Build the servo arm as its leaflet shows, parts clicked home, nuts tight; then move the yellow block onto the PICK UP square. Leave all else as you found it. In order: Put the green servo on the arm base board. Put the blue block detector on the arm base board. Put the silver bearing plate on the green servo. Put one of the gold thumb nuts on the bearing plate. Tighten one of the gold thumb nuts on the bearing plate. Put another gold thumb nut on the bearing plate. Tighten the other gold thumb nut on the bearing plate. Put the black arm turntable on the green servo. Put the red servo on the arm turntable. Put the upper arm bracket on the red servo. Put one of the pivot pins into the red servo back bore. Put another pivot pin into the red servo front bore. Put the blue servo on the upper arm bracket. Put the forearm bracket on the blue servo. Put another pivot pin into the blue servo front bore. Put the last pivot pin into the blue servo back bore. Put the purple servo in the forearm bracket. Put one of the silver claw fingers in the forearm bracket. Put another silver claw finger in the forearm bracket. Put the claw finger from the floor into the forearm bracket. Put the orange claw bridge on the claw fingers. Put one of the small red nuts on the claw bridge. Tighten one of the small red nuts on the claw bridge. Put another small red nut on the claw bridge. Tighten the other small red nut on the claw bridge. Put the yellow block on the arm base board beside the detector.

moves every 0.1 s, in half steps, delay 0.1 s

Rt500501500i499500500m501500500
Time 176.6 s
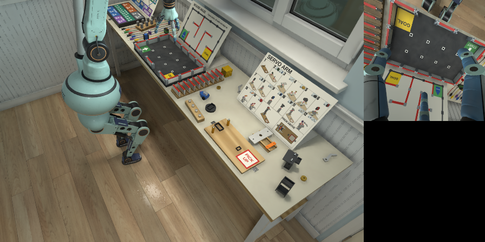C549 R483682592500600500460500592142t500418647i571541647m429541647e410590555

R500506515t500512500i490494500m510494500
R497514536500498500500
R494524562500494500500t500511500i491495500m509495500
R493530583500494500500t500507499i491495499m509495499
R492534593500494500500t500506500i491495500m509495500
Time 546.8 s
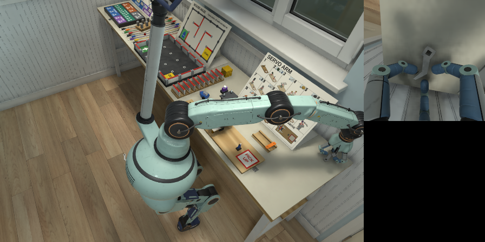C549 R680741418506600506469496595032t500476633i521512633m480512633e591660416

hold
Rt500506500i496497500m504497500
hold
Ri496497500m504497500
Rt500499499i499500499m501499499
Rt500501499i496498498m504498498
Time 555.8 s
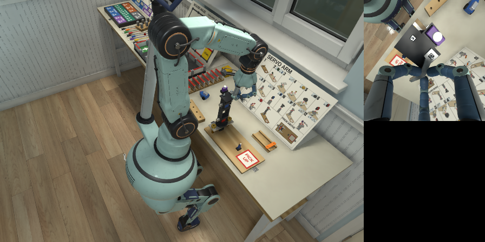C549 R565679451500600505570497571012t500485633i512507632m488506633e491586413

Rt500497500i503502500m497502500
Rt500495500i505503500m495503500
Rt500493500i507503500m493503500
Rt500496500i505502500m495503500
hold
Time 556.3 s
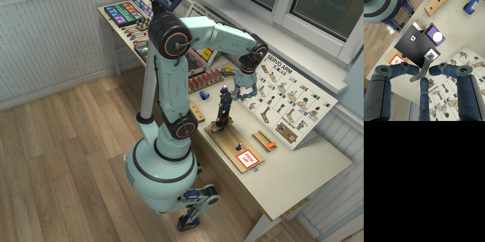C549 R565679451500600505570496571024t500479633i517510632m483510633e491586413

Rm499501500
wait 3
R500484500
R500464500
R500448500
R500442500
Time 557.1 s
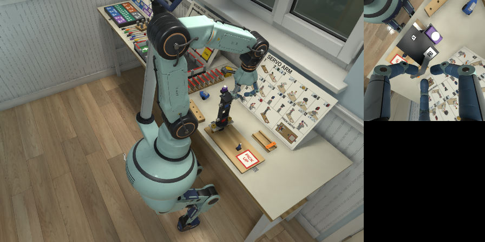C549 R565676451500600505570496571027t500478633i519511632m481511633e490587412

R500446500
R500458500
R500476500
R500492500
hold
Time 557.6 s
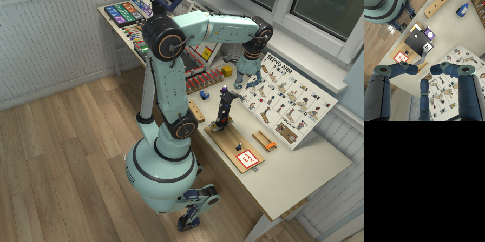C549 R565663451500600505570496571027t500478633i519511632m481511633e487587411

hold
hold
B496500500
B490502500
B483504500
B476505500
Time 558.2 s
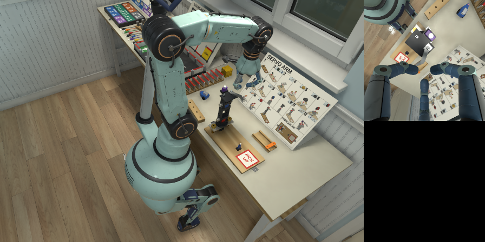C549 R564663451500600505570497571027t500478633i519511632m481511633e485587411

B468506500
B462507499
B457509499
B452510500
R498500501 B447511500
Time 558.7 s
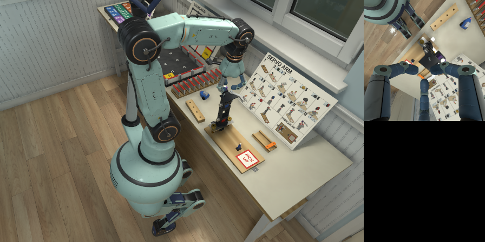C549 R546663446500600505570497571027t500478633i519511632m481511633e467587406

B442512499
B438513499
B435513499
B433514500
B431514500
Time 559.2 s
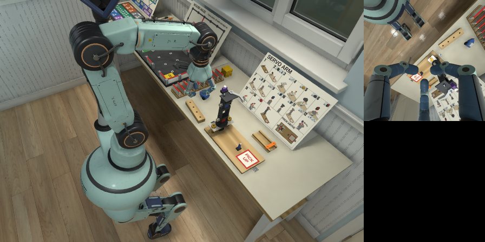C549 R514663438500600505570497571027t500478633i519511632m481511633e435587398

B430514499
B429514499
B430514499
B431514499
B434514499
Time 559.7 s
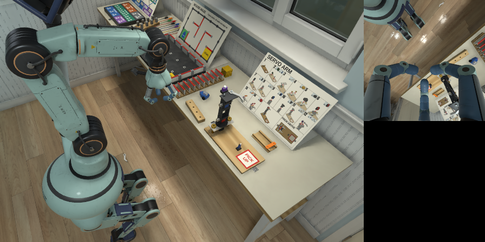C549 R480663429500600505570497571027t500478633i519511632m481511633e398587389

B436513500
B440512500
B443512499
B448511499
B453510500
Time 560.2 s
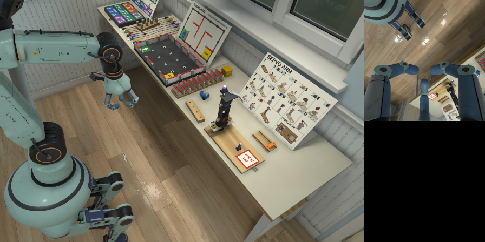C549 R445663420500600505571496571027t500478633i519511632m481511633e363587380

B459508500
B465507500
B471506500
B477505500
B484503499
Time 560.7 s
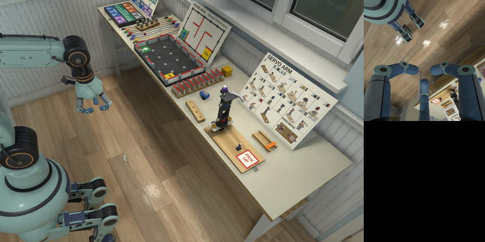C549 R420663414500600505571496571027t500478633i519511632m481511633e342587375

B491502499
hold
B500502500
B500506500
B498510500
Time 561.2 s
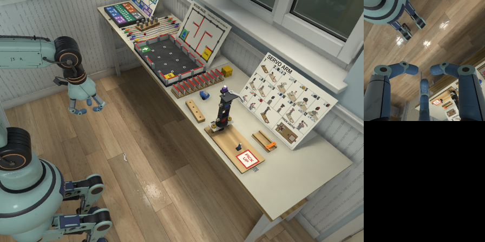C549 R416663413500600505571496571027t500478633i519511632m481511633e337587374

B497513500
B497515500
B497518500
B496522500
B496524500
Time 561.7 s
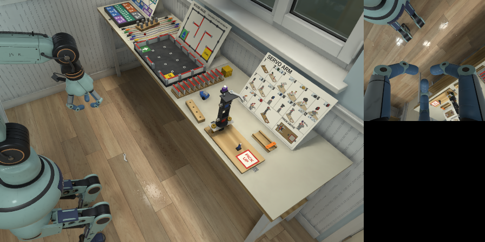C549 R412663419500600505571496571027t500478633i519511632m481511633e333587380

B496526500
B495529500
B495531500
B494533499
B494534499
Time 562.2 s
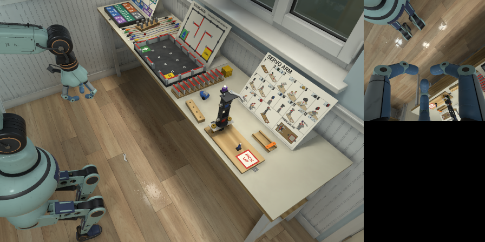C549 R403663432500600505571496571027t500478633i519511632m481511633e324587393

B494536500
B494537500
B494538499
B494539499
B493539500
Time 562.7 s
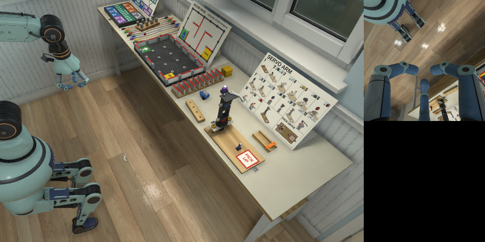C549 R392663449500600505571497570027t500478633i519511632m481511633e313587409

B493539500
B494538500
B494538500
B494537499
B494537499
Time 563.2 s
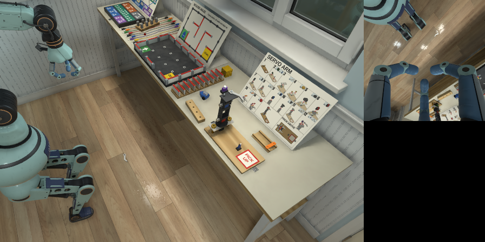C549 R381663464500600505571496570027t500478633i519511632m481511633e301587427

B494536500
B494534500
B494532500
B495530500
B496527500
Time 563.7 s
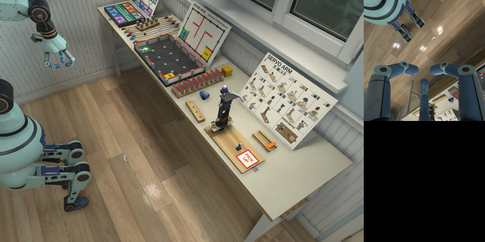C549 R368663482500600505571497570027t500478633i519511632m481511633e290587443

B496525499
B496523499
B496520500
B497517500
B498514500
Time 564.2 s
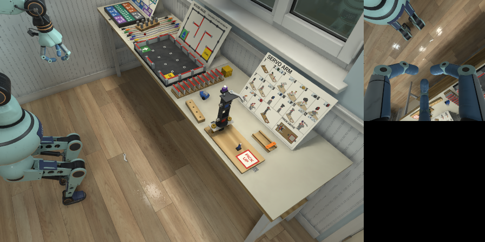C549 R361663493500600505571497570027t500478633i519511632m481511633e282587454

B499510500
B499507500
B499504500
hold
hold
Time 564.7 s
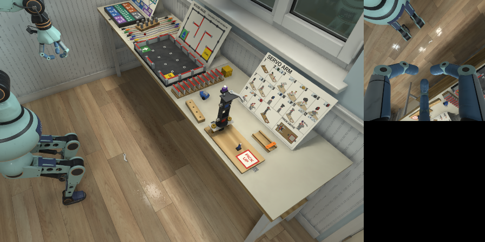C549 R358663497500600505571497570027t500478633i519511632m481511633e279587459

hold
hold
hold
R500502500
R500512500e500512500
R500526500e502526501
